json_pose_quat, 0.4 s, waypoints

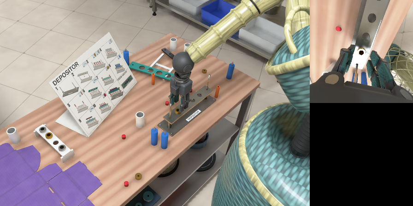R 572 -251 120, 0 0 -100, -100 4 0, 44. Base. Camera 20 527 1106, 46 -52 -72, -73 -68 2
{"arm": {"position": [0.572, -0.251, 0.120], "rotation": [0.001, 0.693, -0.721, 0.002], "gripper": 0.044}, "base": [0.000, 0.000, 0.000]}

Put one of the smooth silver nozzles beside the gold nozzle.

{"arm": {"position": [0.580, -0.235, 0.188], "rotation": [0.000, 0.694, -0.720, 0.002], "gripper": 0.048}}
